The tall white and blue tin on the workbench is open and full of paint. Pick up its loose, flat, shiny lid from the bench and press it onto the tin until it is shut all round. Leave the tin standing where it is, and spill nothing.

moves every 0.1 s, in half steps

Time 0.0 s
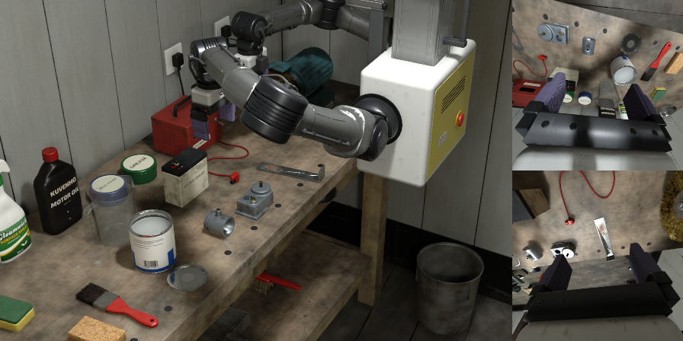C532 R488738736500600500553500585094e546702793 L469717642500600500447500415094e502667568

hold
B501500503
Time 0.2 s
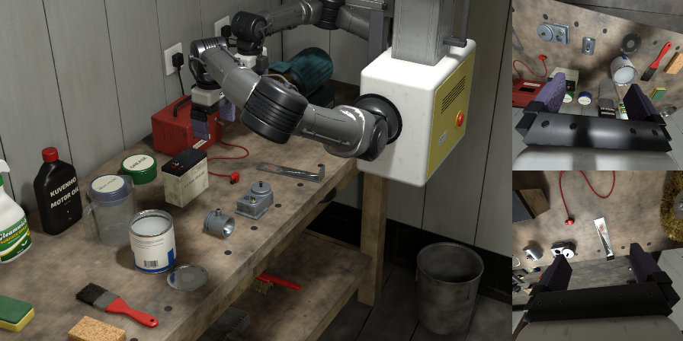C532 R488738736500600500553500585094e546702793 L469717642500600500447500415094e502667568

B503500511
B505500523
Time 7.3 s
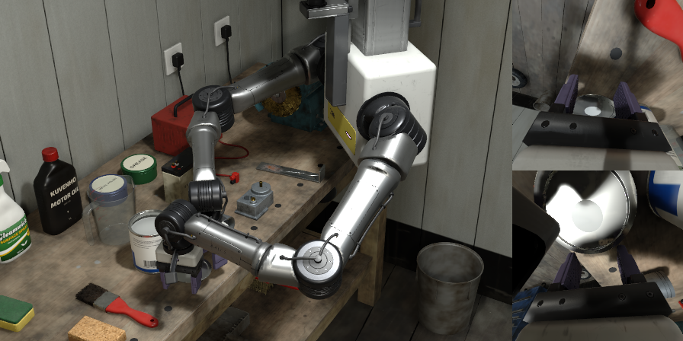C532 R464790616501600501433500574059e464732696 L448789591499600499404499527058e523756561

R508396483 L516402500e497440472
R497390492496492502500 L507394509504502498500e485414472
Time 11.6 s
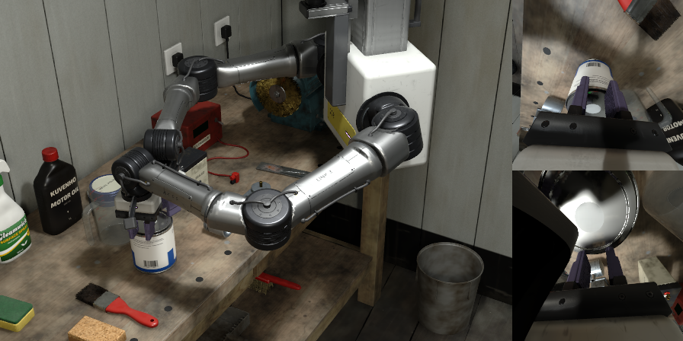C532 R438769636500600500426500567028e454719716 L425769612500600500402500522028e498735576

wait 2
R502500502 L502500500
R504482504 L504484500
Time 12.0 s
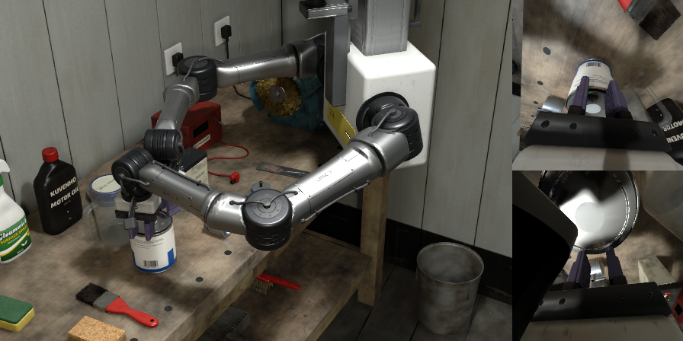C532 R438769636500600500426500567028e454719717 L425769612500600500402500522028e498735576

R515454510 L512454503
R528432517 L523430507
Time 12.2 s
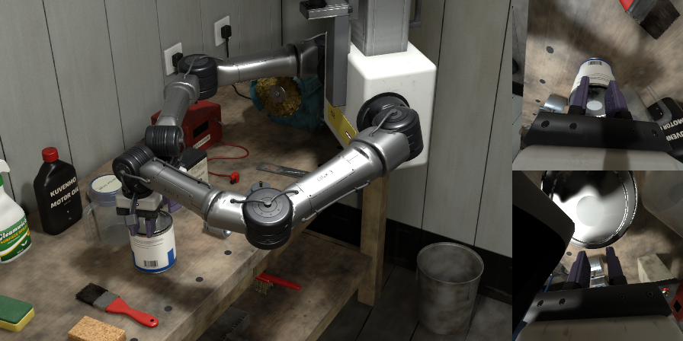C532 R439765637500600500426500567028e453717718 L426765612500600500402500521028e498733575

R545432525 L540430511e513454472
R562446533 L554446518e520442463
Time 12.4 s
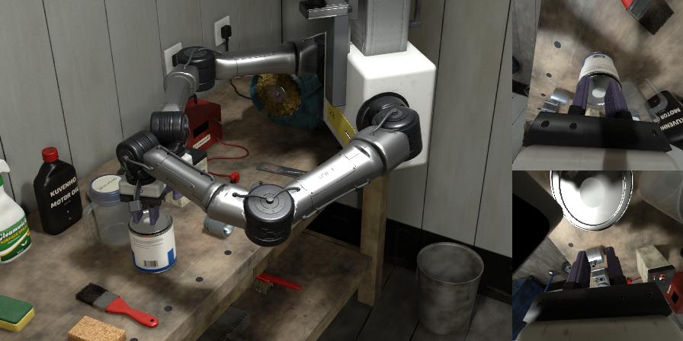C532 R443757640500600500426500567028e453713721 L430757613499600500402499521028e499729573

R573456536 L563456521e524448463
R570458534 L563460521e523458469
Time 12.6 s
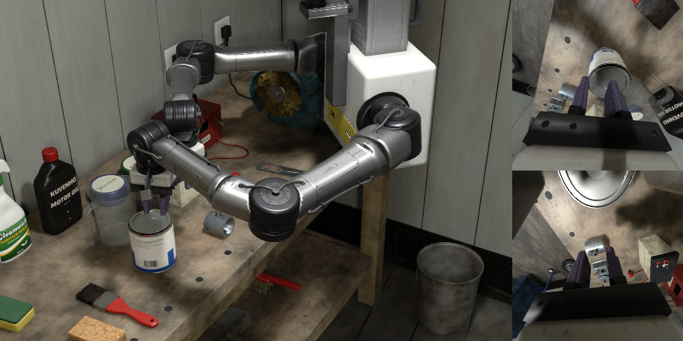C532 R451753643500600500426500567028e452710725 L436753615499600499402499521028e502723569

R558466529 L552468518e519460476
R541476521 L538476514e512468484
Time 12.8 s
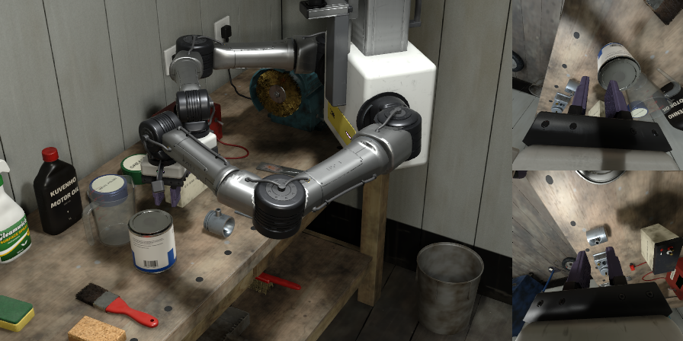C532 R457749647500600500426500567028e451708728 L442749617499600499402499521028e504719566

R521490512 L521488506
R509496505
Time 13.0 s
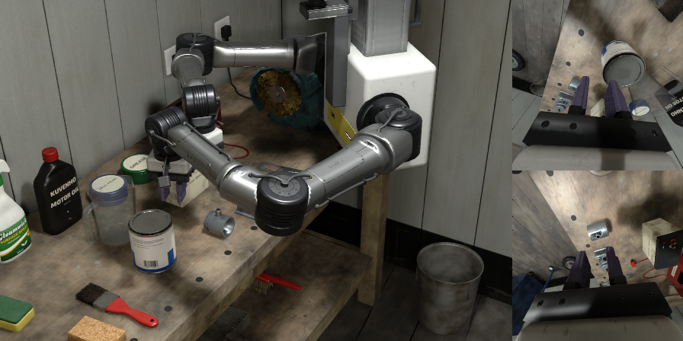C532 R460747648500600500426500567028e451707729 L445747618499600499402500521028e505717565

hold
hold
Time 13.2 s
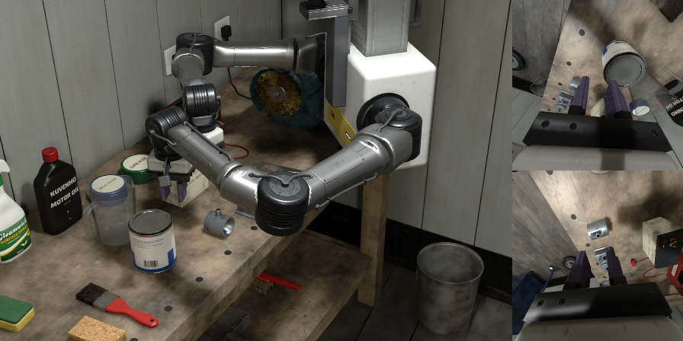C532 R460747648500600500426500567028e451707729 L445747618500600500402500521028e505717565

hold
hold
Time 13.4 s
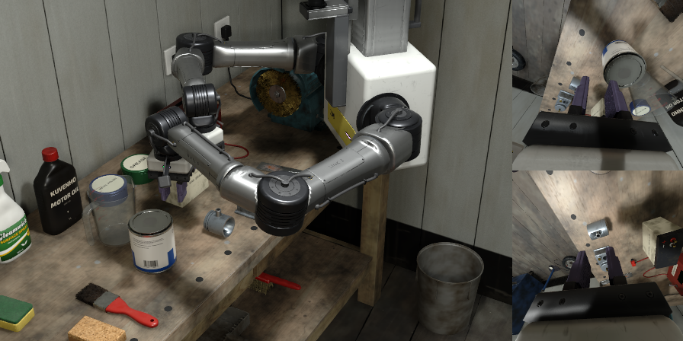C532 R460747648500600500426500567028e451707729 L445747618500600500402500521028e505717565

hold
hold
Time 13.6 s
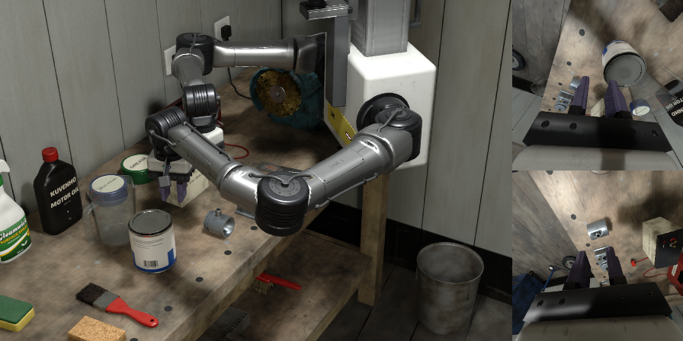C532 R460747648500600500426500567028e451707729 L445747618500600500402500521028e505717565

hold
hold
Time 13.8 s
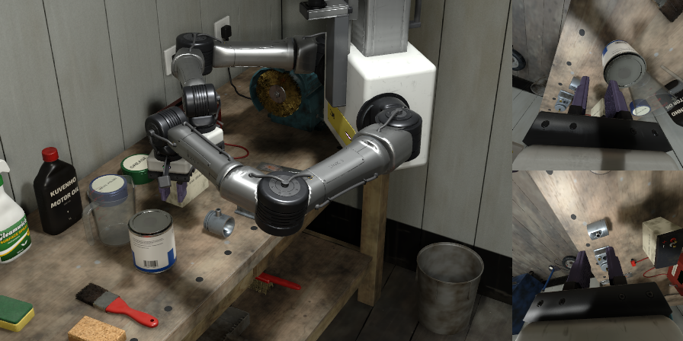C532 R460747648500600500426500567028e451707729 L445747618500600500402500521028e505717565

done
